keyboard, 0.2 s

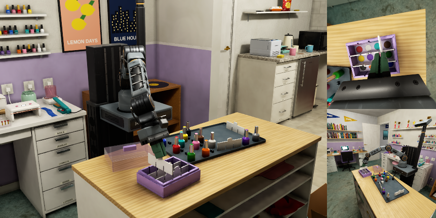R -13 494 1048, 34 87 -37, -74 0 -68, 2. Base. Camera 622, 0 30 95, 100 0 0

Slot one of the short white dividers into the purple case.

> f2 x2
